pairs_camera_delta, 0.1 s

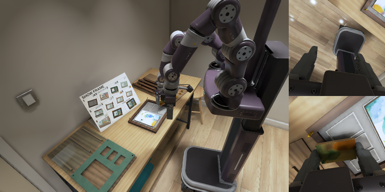R 142 43 1230, 9 79 60, -82 40 -41, 74. L 132 77 794, 8 80 60, 18 -60 78, 78. Base. Camera 870, -9 -80 -60

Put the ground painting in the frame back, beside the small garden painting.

R: position x=-5 y=+18 z=-14 rotation rx=-1.4 ry=-13.0 rz=-9.3 grip=-8 | L: position x=+0 y=+0 z=+0 | base forward=+0 left=+0 turn_left=+0.0
